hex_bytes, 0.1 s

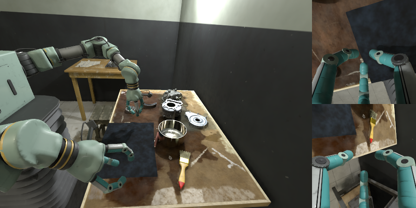R -79 365 259, 61 71 35, 74 -35 -57, 50, tips 0 -33 146, 28 17 147, -29 16 146. L -87 464 682, 11 99 -4, 28 -7 -96, 25, tips 0 21 146, 17 -10 147, -18 -11 147. Camera 556, 3 51 86, 100 -5 0

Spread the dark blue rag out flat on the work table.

800800800800800800A66800800800800800800800800800800800800800800800D23800800800800800800800800800
